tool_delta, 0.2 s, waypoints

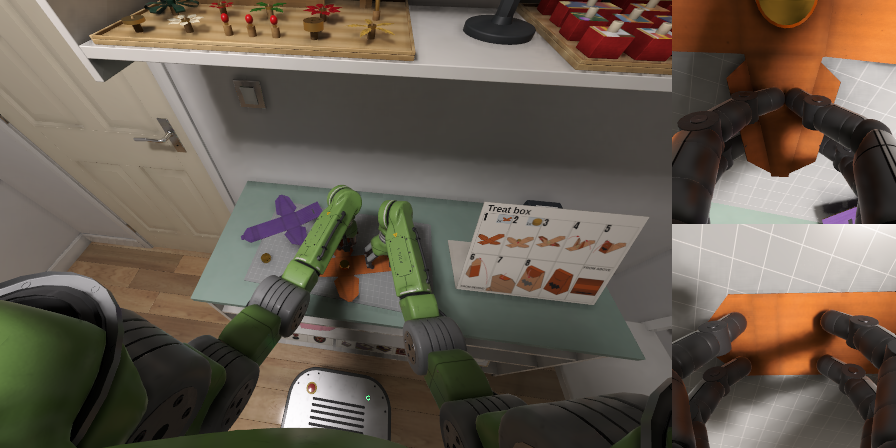R 155 759 398, 0 100 0, -99 0 -12, 51, tips 19 -33 147, 18 34 147, -18 33 147, -18 -34 147. L 19 748 462, -1 99 10, -99 0 -12, 0, tips 18 8 147, 18 -8 147, -18 -29 146, -18 30 147. Base. Camera 1580, 0 81 59, 100 0 0

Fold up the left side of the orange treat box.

R502500504501500500499t500501500i500499500m500500500r500499501 L499500498501472500502t499502501i500500500m500503499r500499499 B500499500
